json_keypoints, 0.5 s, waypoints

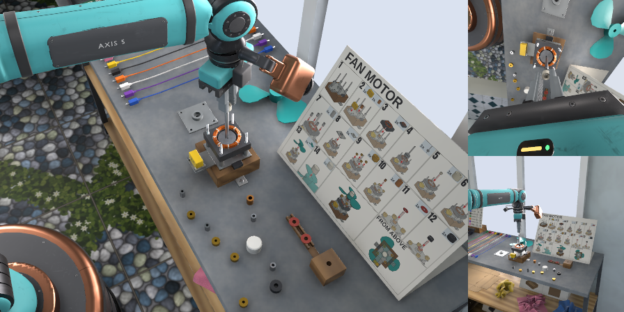R 677 116 210, 0 0 -100, 75 66 0, 15. Camera 542 -517 926, 13 57 -81, 97 -23 0
{"arm": {"points": [676.8, 116.5, 330.4, 663.5, 104.5, 210.4, 689.8, 127.4, 210.3]}}

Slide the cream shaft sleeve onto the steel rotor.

{"arm": {"points": [675.6, 121.0, 325.7, 667.9, 114.4, 205.7, 683.0, 127.5, 205.7]}}
